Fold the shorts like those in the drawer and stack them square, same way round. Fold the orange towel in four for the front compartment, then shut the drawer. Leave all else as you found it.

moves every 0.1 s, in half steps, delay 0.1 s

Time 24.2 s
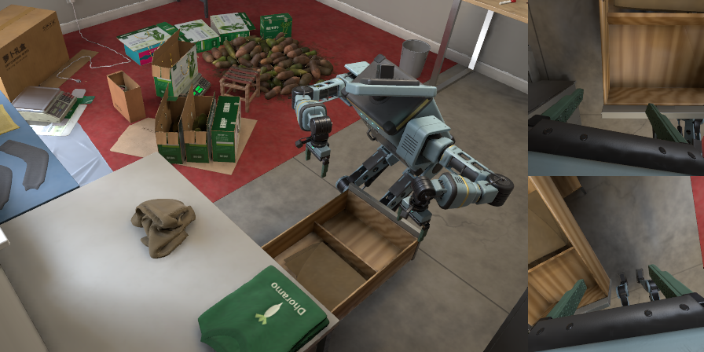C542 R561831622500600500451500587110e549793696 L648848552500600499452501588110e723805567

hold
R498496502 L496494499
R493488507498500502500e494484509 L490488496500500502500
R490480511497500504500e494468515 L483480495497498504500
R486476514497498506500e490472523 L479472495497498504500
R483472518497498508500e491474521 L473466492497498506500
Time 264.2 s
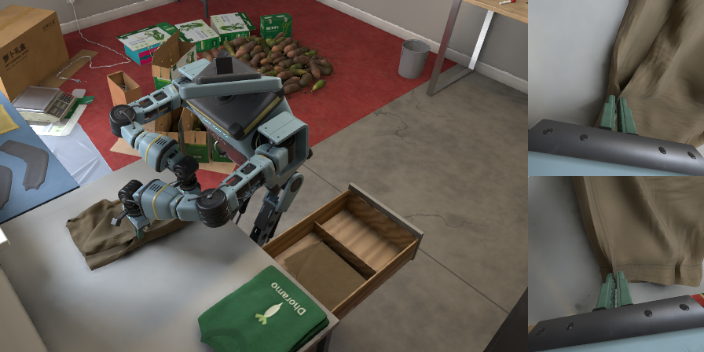C542 R437842568500600500434500575005e375765609 L394841530496600497434500575006e467773507

R505518495 L505518495e504502499
R502510498 L503510496
hold
hold
R500500498
R500500498500500500540 L500500500500500500540
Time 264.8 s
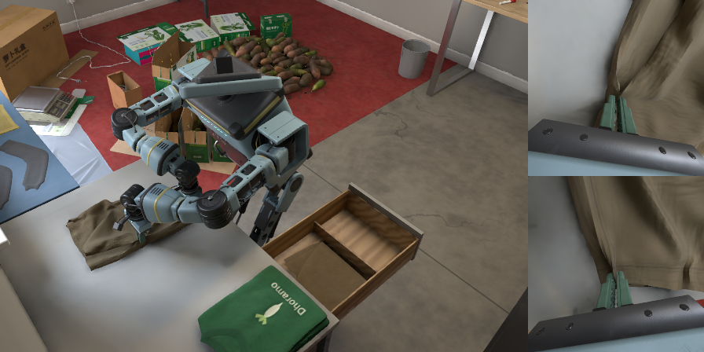C542 R438845567500600500434500575005e376768608 L395845529496600497434500575006e468774507

R500500500500500500540 L500500500500500500540
R500500500500500500540 L500500500500500500540
R500500500500500500528
hold
hold
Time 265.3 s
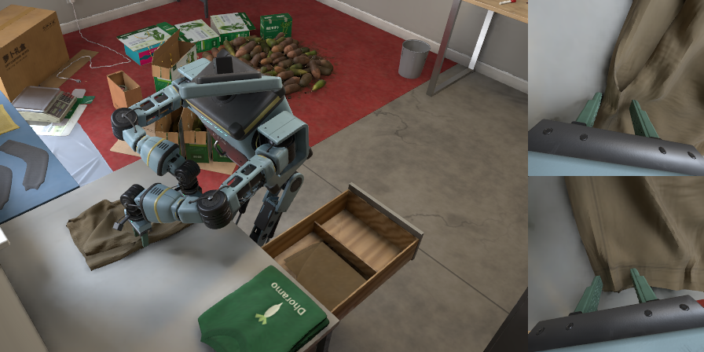C542 R438845567500600500434500575050e376768608 L395845529496600497434500575050e468774507

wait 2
R498496500500500500506 L500496500500500500506
R498490502 L500490500
R498486502 L502484500
R498484502 L502484500502500498500
R496480501 L502480500
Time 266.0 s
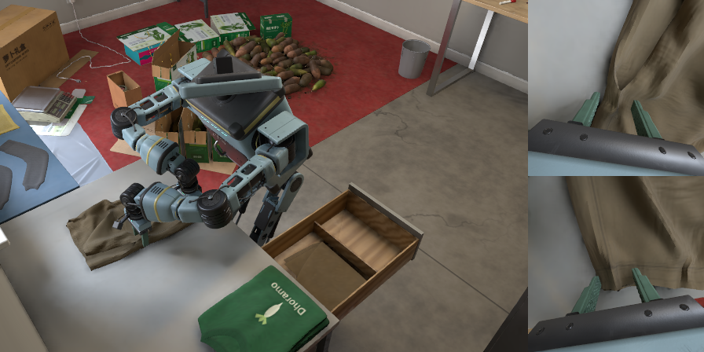C542 R438843567500600500434500575056e376767608 L396843529496600497434500575056e468773506

R496476501 L502478500502500498500
R496472501e493478505 L504474501
R493470503e493476507 L504470499500500498500
R491468505e490476511 L504466499501500496500
R485464508 L504464501503500496500
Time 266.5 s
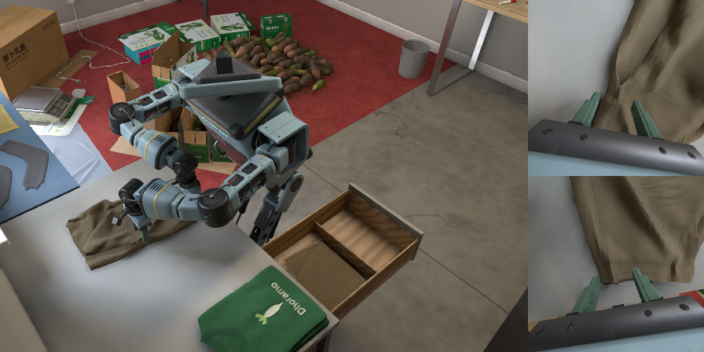C542 R437836568500600500434500575056e375762610 L396836529497600498434500575056e469770505

R471464514 L508466501503500496500
R454462521 L512464502503500496500
R439464529 L516466503503500496500
R428464535 L519466505503500496500
R423464536e457474580 L525468506503500496500e514478488
